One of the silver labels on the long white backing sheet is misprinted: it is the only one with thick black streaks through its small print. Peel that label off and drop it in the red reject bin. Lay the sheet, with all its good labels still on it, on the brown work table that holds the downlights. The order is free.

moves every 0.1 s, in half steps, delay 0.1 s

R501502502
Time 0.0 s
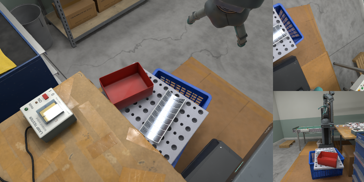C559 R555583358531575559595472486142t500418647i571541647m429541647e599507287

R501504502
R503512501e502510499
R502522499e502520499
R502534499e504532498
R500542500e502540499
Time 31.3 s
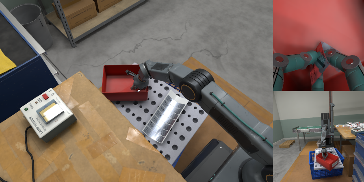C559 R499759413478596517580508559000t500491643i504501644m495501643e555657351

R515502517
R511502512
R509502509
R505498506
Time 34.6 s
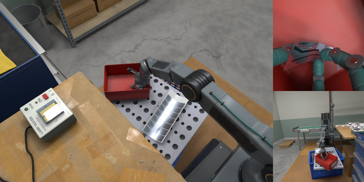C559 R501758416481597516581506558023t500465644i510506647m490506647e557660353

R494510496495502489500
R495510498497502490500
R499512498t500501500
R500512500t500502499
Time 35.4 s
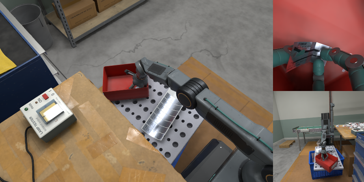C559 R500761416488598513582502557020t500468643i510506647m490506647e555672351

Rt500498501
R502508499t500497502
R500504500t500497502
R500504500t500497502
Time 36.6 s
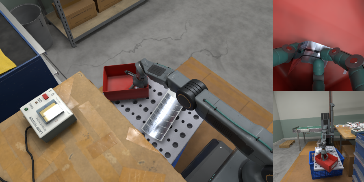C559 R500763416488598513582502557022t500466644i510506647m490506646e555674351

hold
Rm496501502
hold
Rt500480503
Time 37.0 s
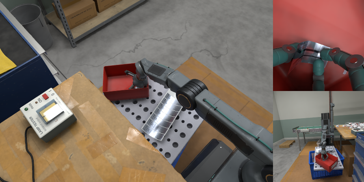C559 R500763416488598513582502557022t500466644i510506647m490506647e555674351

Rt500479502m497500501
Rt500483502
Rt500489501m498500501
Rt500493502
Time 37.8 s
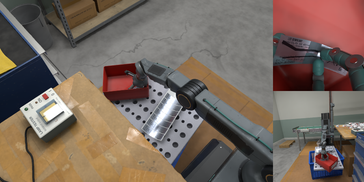C559 R500763416488598513582502557041t500438648i510506647m490505646e555674351

Rt500493500m499502501
Rt500492499
Rt500491499
Rt500492499m499502502
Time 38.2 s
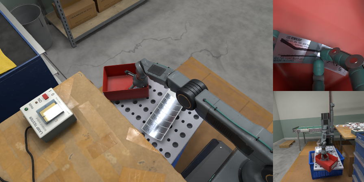C559 R500763416488598513582502557047t500429648i510506647m490506646e555674351

Rt500493499m499501502
Rt500492498
Rt500492498
Rt500492498m499500500
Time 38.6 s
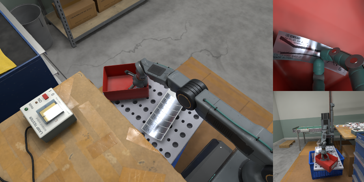C559 R500763416488598513582502557054t500419647i510506647m490506647e555674351

R502500499500498500500t500495498m498500499
R504496495
R505490493500496500500m498500498
R508488489500492500500m500500499
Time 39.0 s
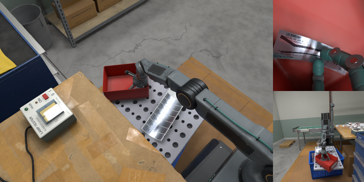C559 R500763415488598513581502558058t500412645i510506647m489506646e555673351

R508490489500490500500m501500500
R511494486498488501500m501500501
R512496483498486501500
R513496482500486500500m501500501
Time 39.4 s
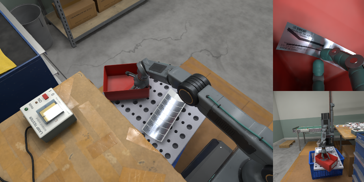C559 R502761413487598512578502563058t500412644i510506647m489506646e555665352

R514498479500488500500t500498500
R515500477500488500500t500495498
R518502473500490500500t500494498
R517500471500490500500t500491495
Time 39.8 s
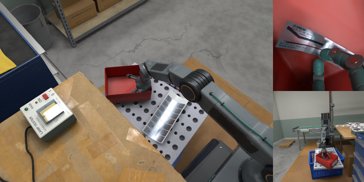C559 R504761409486598511572502569059t500410644i510506647m490506647e555658352

R517500471500492500500t500491494
R516500474500494500500t500495496m500500499
R517500476498496501500t500498497
R516500478498496501500t500505501
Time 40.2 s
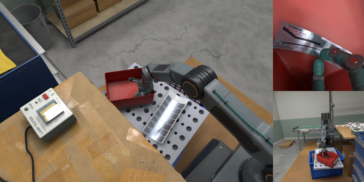C559 R507761404486598511569502572064t500403640i510506647m490506647e556651351

R513500482t500511504m499500500
R509500487t500513507
Rt500512508m499500501
R503500496t500509506
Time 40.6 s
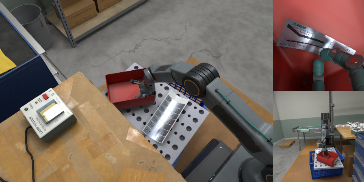C559 R509761401486598510568503573056t500414644i510506647m490506646e556647350

Rt500497500m499501502
Rt500494497m500501501
Rm501500500
R500500500m502500499
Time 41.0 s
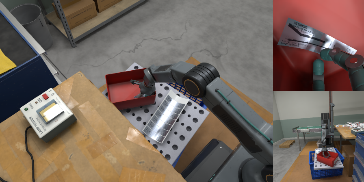C559 R509760401486598510568503573057t500414646i510506647m489507648e556647350

R496498502t500493496m503499498
R492492506t500488493m503499497
R485482510t500484490m501499498
R480468513t500486491m499500500
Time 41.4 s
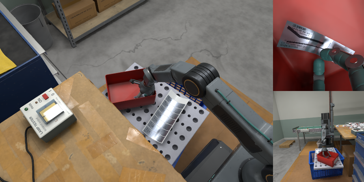C559 R508760402486598510568503573060t500407642i510506647m492505645e556647350

R480442513t500493496
R484418513t500503503
R494396510502498499500t500512508m499500501
R507390505504498498500t500515509
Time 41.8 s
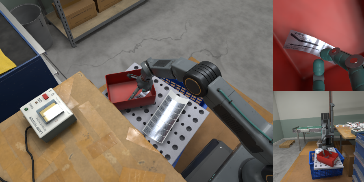C559 R505748404485598510568503573066t500400638i510506647m491506646e556643349

R530400505508492498500t500512506
R551420508514486497500t500506502
R575450507522478495500t500501500
R593470502527470495500
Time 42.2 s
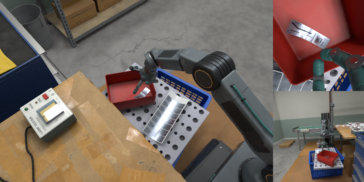C559 R511731406486598516564497577057t500414645i510506647m490506647e560628346

R601482491529464496500
R602486480529462496500
R593488466526462498500
R580490459521464501500
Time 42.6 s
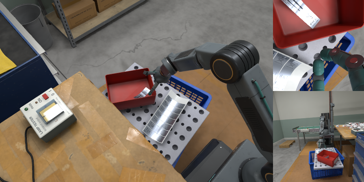C559 R529727404483594530545480587058t500412645i510506647m490506647e569612343

R561496465514472502500
R551504476511482499500
R540508482507486501500
R537510481505488502500
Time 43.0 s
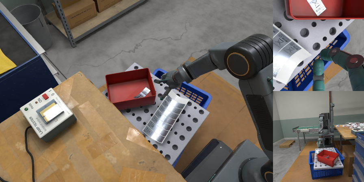C559 R540726399477590536530472591058t500412645i510506647m490506647e576604341

R537510479505486504500
R542514481505486504500
R564534481505486504500
R586556479505484506500
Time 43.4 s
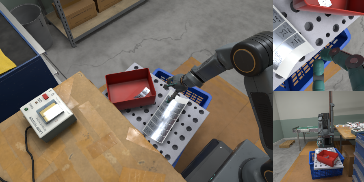C559 R547728395472589537523469592058t500412645i510506647m490506647e581603342

R603572472505484511500
R606574462505484515500
R602568446506486520500
R593558435505488522500
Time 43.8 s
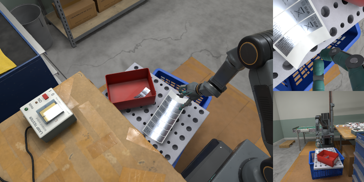C559 R565740390462585536516467593058t500412645i510506647m490506647e591609353

R575540431504492525500
R556524433504494525500
R536512448504496521500
R522506464503498514500
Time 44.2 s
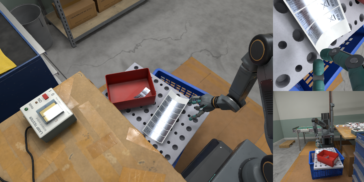C559 R578747378448577536516467593058t500412645i510506647m490506647e607620363

hold
R503502492
hold
hold
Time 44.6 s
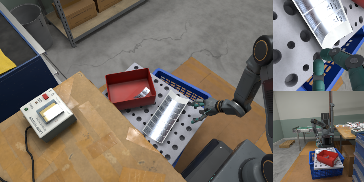C559 R579747374444575537517467593058t500412645i510506647m490506647e613624366

R500502500
hold
hold
R500504500
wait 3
Rt500509502i509505500m491505500
Rt500518506
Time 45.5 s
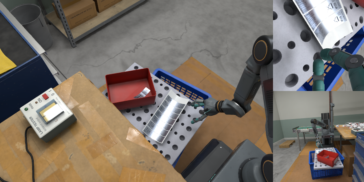C559 R579747375444575537517467593058t500412645i510506647m490506647e613624366

Rt500533508i509505500m491505500
Rt500533505
Rt500534502
Rt500529498
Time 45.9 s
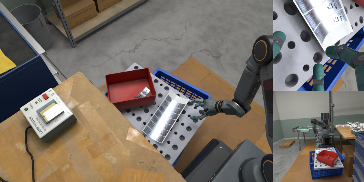C559 R579747375444575537517467593051t500442652i519511646m481511647e613624366

Rt500524495
Rt500516495
hold
Rt500503498
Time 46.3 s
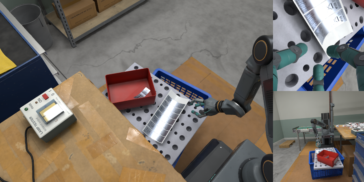C559 R579747374444575537517467593032t500474648i520512647m480511647e613624366

hold
hold
R501508506502500504500
R504516516503500505500
R506532529506500508500
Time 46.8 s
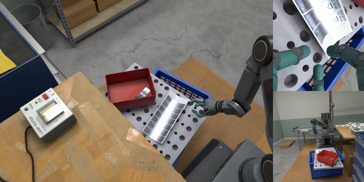C559 R579748375444574537517466593030t500477646i520512647m480511647e614625366

R507542539508500512500
R506548542510500515500
R500548540509500513500
R494540532507500510500
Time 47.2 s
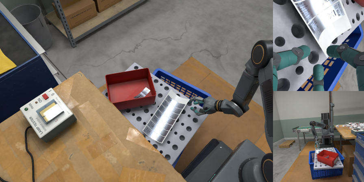C559 R580755382438568540520463591030t500477646i520512647m480511647e618634370

R484530526
R479522520
R475518517
R476516514
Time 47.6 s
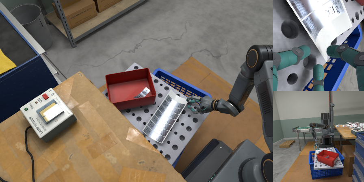C559 R577760387436565542521462590030t500477646i520512647m480511647e618642372

R478512514
R483510511
R490506507
R496504505
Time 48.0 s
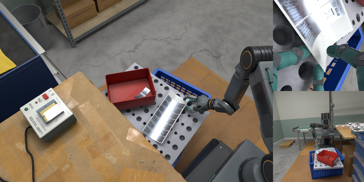C559 R573762389436565542521462590030t500477646i520512647m480511647e613644372

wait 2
R499502498
hold
Rt500505500i496497500m505498500
R500502500
Ri496497500m505498500
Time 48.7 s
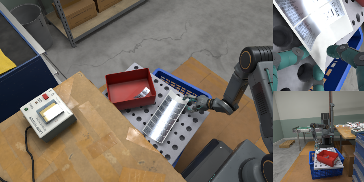C559 R573762390436565542521462590028t500478646i519511647m481511647e612644372

Rt500505500i495498500m505497500
Rt500505500i495498500m504497500
Ri495498500m504497500
Rt500505500i495497500m505497500
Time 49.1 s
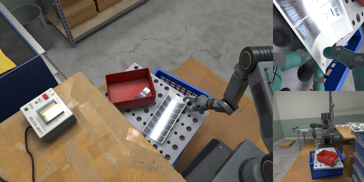C559 R573762390436565542521462590015t500484647i514508647m487508647e612644372

Rt500505500i495497500m505497500
Rt500505500i495497500m505497500
Rt500505500i495497500m505497500
Rt500505500i499499499m505497499
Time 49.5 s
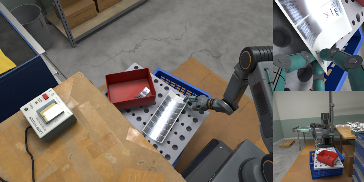C559 R573762390436565542521462590004t500490647i509505647m491505647e612644372

Rt500504498i493496496m506497496
Rt500508494i487492491m512494491
Rt500511492i482489488m516491488
Ri483490489
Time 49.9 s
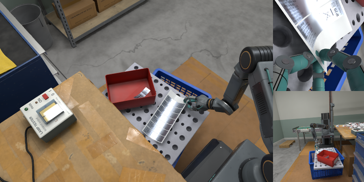C559 R573762390436565542521462590000t500492646i508505647m494503646e612644372

Rt500511494
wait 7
R500496500
R500490500
R500480500
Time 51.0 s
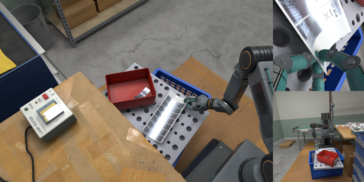C559 R573762390436565542521462590000t500493645i507504646m494502646e612644372

R500472500
R500464500
R500462500
R500472500
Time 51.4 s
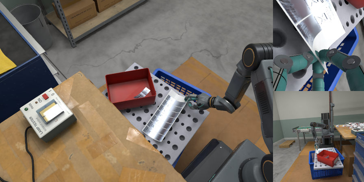C559 R573756390436565542521462590000t500493645i507504646m494502646e612639371

hold
hold
hold
R500490500501498502500
